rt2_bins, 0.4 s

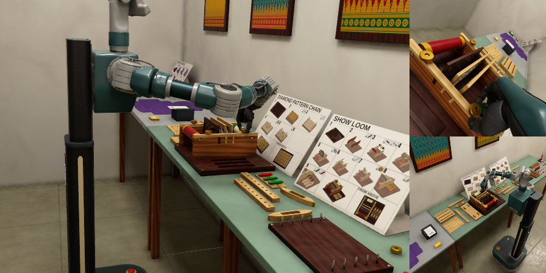R 575 -34 942, 0 -1 -100, -26 97 -1, 17, tips 14 25 125, 15 69 125, 7 45 70, -10 41 63, -22 40 56. Base. Camera -181 -1612 1348, 33 91 -25, 94 -33 5

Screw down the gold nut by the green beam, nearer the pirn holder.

0 128 128 128 128 128 128 237 115 135 128 141 121 128 128 128 128 128 128 128 128 128 128 128 128 128
